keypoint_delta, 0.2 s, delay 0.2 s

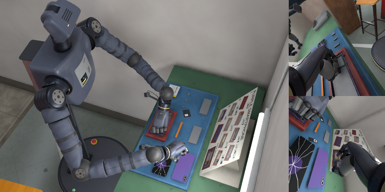R 110 1440 795, 44 90 -7, 55 -21 81, 8, tips 17 31 106, 18 63 108, 7 44 74, -9 40 66, -21 39 59. L 1 1521 994, 0 100 -3, 35 2 94, 0, tips 18 -38 104, 19 -54 105, 6 -43 74, -10 -40 66, -21 -39 59. Camera 1548, -4 78 63, 100 5 0

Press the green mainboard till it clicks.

R504502498501500504496501497t500500500i499500500m499499500r500500500l500500500 L500492501501500510497501501t499501504i498496506m500500500r500500500l500500501
